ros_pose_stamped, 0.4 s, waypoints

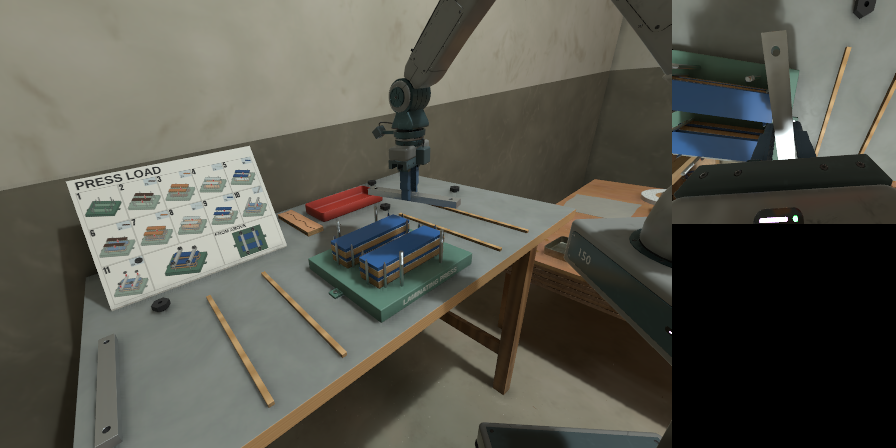R 445 -296 139, 0 1 -100, -54 -84 0, 26. Base. Camera 507 437 404, 16 -90 -42, -99 -13 -10
pose: {position: {x: 0.4452, y: -0.2960, z: 0.1388}, orientation: {x: -0.959, y: 0.284, z: 0.001, w: 0.002}}
gripper: {position: 0.0255}
base: {forward: 0.0000, left: 0.0000, turn_left: 0.000}

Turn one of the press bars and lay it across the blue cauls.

pose: {position: {x: 0.4609, y: -0.2279, z: 0.1355}, orientation: {x: -0.923, y: 0.384, z: 0.002, w: 0.002}}
gripper: {position: 0.0152}
